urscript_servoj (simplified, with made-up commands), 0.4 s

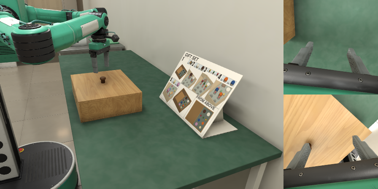R joints 81 71 -77 124 -91 95 -86, 463 -345 235, 0 -1 -100, -67 -75 0, 93. L joints 81 33 -77 103 -96 99 69, 566 119 228, 0 1 -100, 0 100 1, 76. Torso joints 674. Base. Camera 277 -1309 544, 34 84 -42, 93 -37 1
right: servoj([1.4070, 1.2419, -1.3491, 2.1627, -1.5882, 1.6555, -1.4994])
right: rq_move(39)
left: servoj([1.4063, 0.5811, -1.3474, 1.8049, -1.6785, 1.7336, 1.1966])
left: rq_move(80)
set_torso([0.674])
set_base([0.000, 0.000, 0.0000])

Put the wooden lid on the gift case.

right: servoj([1.3861, 1.4311, -1.3178, 2.1323, -1.5641, 1.6443, -1.7065])
right: rq_move(23)
left: servoj([1.4152, 0.6356, -1.3302, 1.8678, -1.6515, 1.7529, 1.2072])
left: rq_move(47)
set_base([0.000, 0.000, -0.0002])
